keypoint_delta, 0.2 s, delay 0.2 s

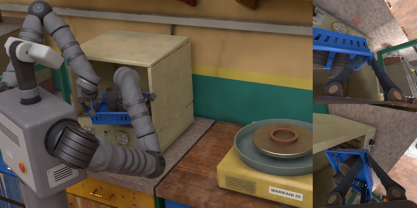R -161 890 1777, 1 87 49, -11 49 -86, 3. L -348 885 1836, -14 80 58, -99 -13 -6, 5. Camera 1112, -3 43 90, 100 8 0

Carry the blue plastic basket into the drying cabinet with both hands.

R501516552537500494530496504 L530522593529495514519496505
